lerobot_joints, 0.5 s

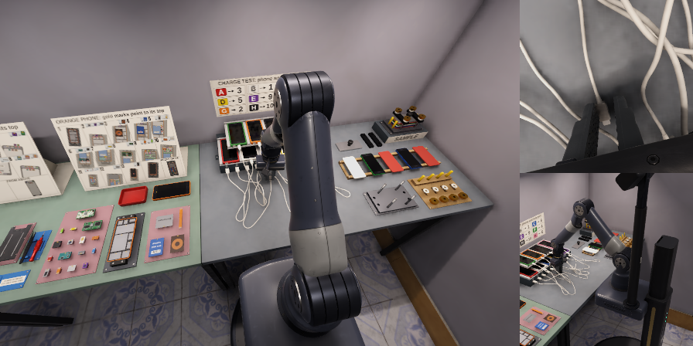R joints 0 52 86 0 42 8, 530 -2 22, -1 0 -100, 15 99 0, 19. Torso joints 567. Base. Head -11 52. Camera 15 139 735, 60 -12 -79, -19 -98 0
{"j1.pos": 0.4, "j2.pos": 52.4, "j3.pos": 86.1, "j4.pos": 0.3, "j5.pos": 41.8, "j6.pos": 8.1, "grip.pos": 17, "t1.pos": 566.8, "forward.pos": 0.0, "left.pos": 0.0, "turn_left.pos": 0.0, "pan.pos": -10.9, "tilt.pos": 52.1}

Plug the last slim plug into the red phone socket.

{"j1.pos": 1.1, "j2.pos": 52.8, "j3.pos": 86.0, "j4.pos": 0.2, "j5.pos": 41.5, "j6.pos": 7.5, "grip.pos": 18, "t1.pos": 566.7, "forward.pos": 0.0, "left.pos": 0.0, "turn_left.pos": 0.0, "pan.pos": -10.9, "tilt.pos": 52.0}
